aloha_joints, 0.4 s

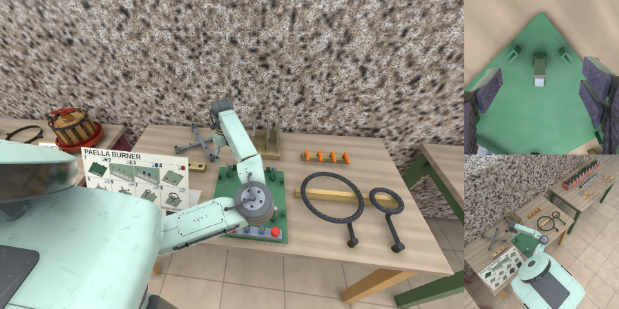R joints 76 102 -78 103 -76 99 -20, 672 -190 128, 0 -1 -100, 76 -65 1, 82. Torso joints 611. Base. Camera 62 -330 785, 68 13 -72, 15 -99 -3
[1.322, 1.778, -1.363, 1.793, -1.331, 1.725, -0.353, 0.69, 0.611, 0.000, 0.000, 0.000]

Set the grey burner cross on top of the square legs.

[1.267, 1.774, -1.388, 1.746, -1.328, 1.718, -0.389, 0.69, 0.612, 0.000, 0.000, 0.000]
